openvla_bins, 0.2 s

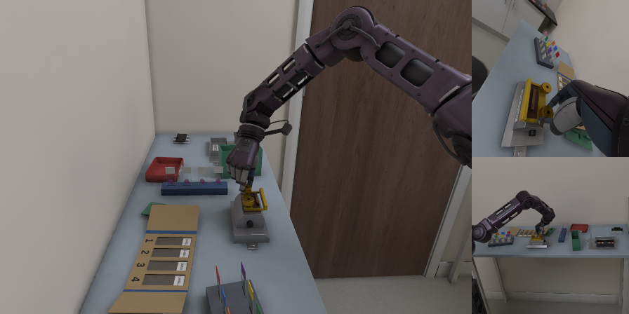R 24 72 787, -3 91 41, -39 37 -84, 10, tips 16 24 104, 12 56 105, 6 38 53, -9 36 47, -18 35 43. Base. Camera 476, 3 -91 -41

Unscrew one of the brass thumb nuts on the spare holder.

128 128 128 130 88 111 38 129 117 130 126 137 130 128 128 128 128 128 128 128 128 128 128 128 128
